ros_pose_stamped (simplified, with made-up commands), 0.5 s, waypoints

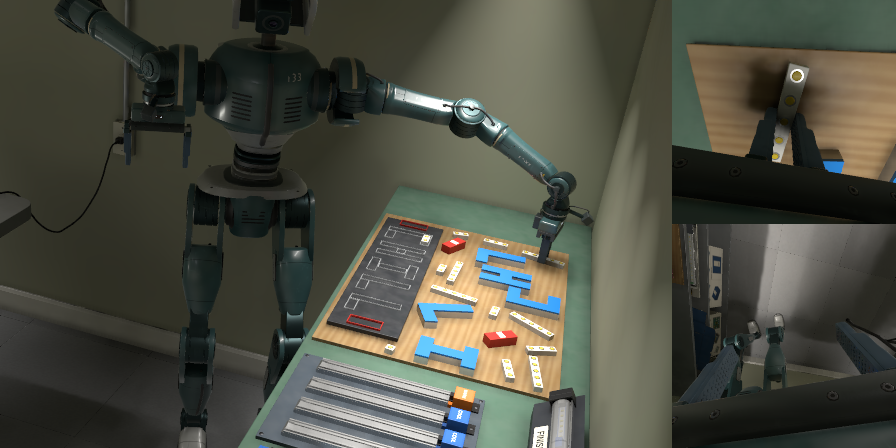R 406 -264 288, 0 0 -100, 0 -100 0, 110. L 298 749 24, -1 0 -100, 80 -59 -1, 18. Base. Camera 2158 -255 977, -89 20 -42, 17 98 12
right_pose: {position: {x: 0.4061, y: -0.2645, z: 0.2880}, orientation: {x: 1.000, y: 0.000, z: 0.000, w: 0.000}}
right_gripper: {position: 0.1100}
left_pose: {position: {x: 0.2978, y: 0.7489, z: 0.0244}, orientation: {x: -0.893, y: -0.450, z: 0.006, w: 0.004}}
left_gripper: {position: 0.0181}
base: {forward: 0.0000, left: 0.0000, turn_left: 0.000}

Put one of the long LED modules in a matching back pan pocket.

left_pose: {position: {x: 0.2978, y: 0.7480, z: 0.0379}, orientation: {x: -0.893, y: -0.450, z: 0.005, w: 0.004}}
left_gripper: {position: 0.0109}
